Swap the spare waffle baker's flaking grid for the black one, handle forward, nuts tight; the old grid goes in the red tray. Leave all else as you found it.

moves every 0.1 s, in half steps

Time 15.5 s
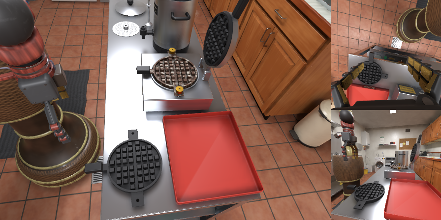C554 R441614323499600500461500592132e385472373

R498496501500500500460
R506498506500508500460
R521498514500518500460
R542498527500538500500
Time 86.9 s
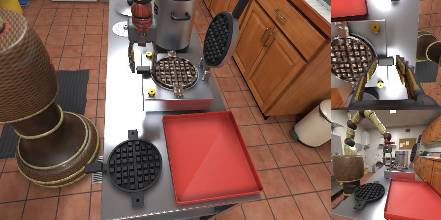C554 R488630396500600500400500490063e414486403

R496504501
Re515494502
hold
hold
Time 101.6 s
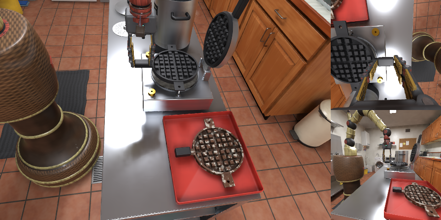C554 R488621395499600500400499491052e411481403

R501522510
hold
R497496499
hold
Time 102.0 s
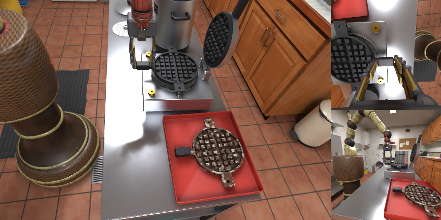C554 R488625396499600501400499491052e412483403

hold
hold
hold
R499494498
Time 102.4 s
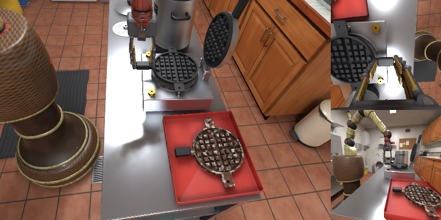C554 R488625396499600500400499491052e412483403

hold
R498494501
hold
hold
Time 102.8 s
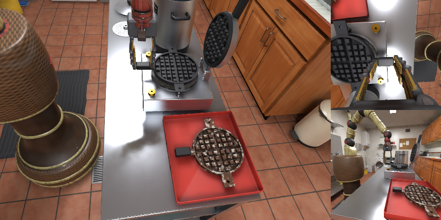C554 R488625396499600501400499491052e413483403

R498494501
R498498501
R498504501
R498506501
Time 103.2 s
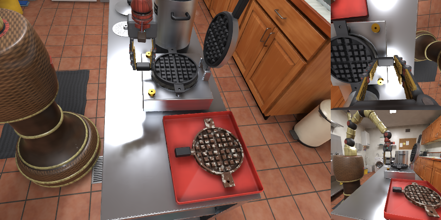C554 R488626396499600501400499491052e413484403

R498504501
R498504501
R496504501
R496504501
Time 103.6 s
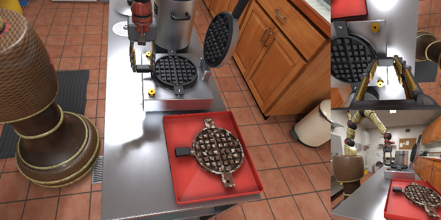C554 R488629396499600501400499491052e414485403

R499502503
R499502503
R498502501
hold
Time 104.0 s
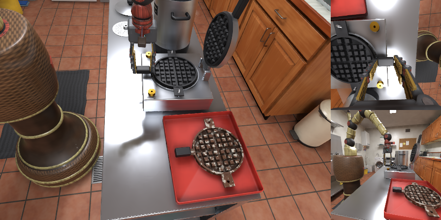C554 R488630396500600500400500490052e415486403

R498496501
hold
hold
R498498501500500500510
R498498501500500500509
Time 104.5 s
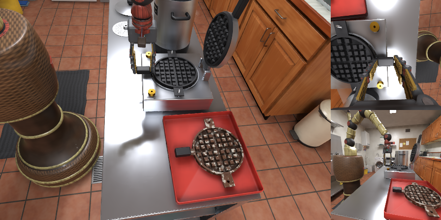C554 R488630396499600500400499491052e415486403

hold
hold
hold
hold
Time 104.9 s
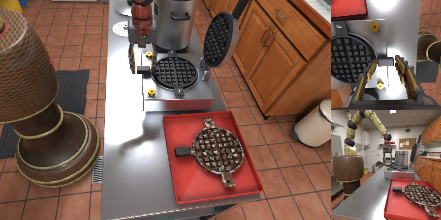C554 R488631396500600500400500491062e415486403

R496490501
R496478501
R498466501
R498460501
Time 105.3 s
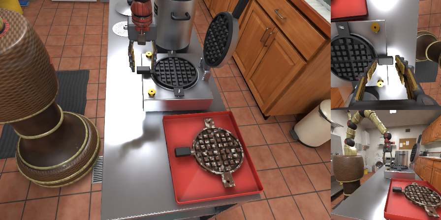C554 R488628396500600500400500491062e414484403

R501462489500496500487
R509468468500492500500
R520480442500484500500
R531494417500474500500
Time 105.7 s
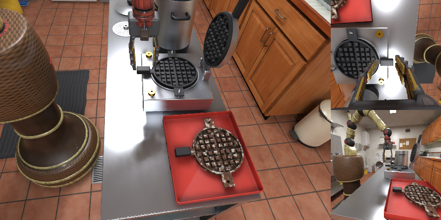C554 R491621390500600500401500485062e412483400

R532510408500470500500
R528518416497474499500
R518522438497482499500
R511518461497488499500
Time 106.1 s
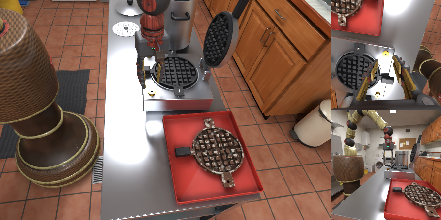C554 R497625372499600501406499467049e418489391

R505514482499494498500
R500504494
hold
hold
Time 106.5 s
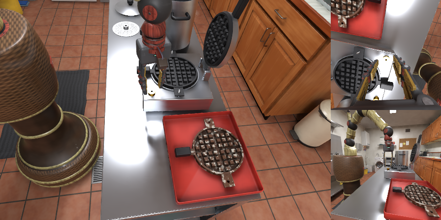C554 R498627370500600501407500464049e420491390

hold
hold
R498508501499500498491
R496518501
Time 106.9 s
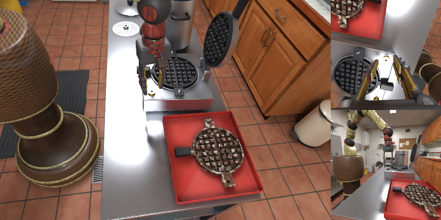C554 R498628370500600501407500464049e420491390

R496524501
R496522501
R496518501
R496512501500500500474
